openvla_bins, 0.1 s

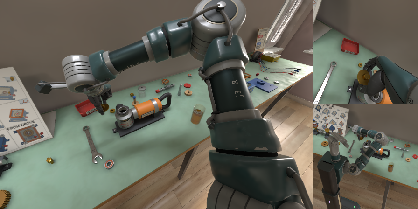R -230 11 480, 0 75 67, -32 -63 71, 45, tips 15 16 124, 24 76 125, 6 76 125, -10 42 56, -22 42 51. Base. Head -30 42. Camera 1336, 0 -74 -67

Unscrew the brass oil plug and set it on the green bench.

119 139 136 129 133 132 80 128 128 128 128 128 128 128 128 128 128 128 128 128 128 128 128 128 128 128 128
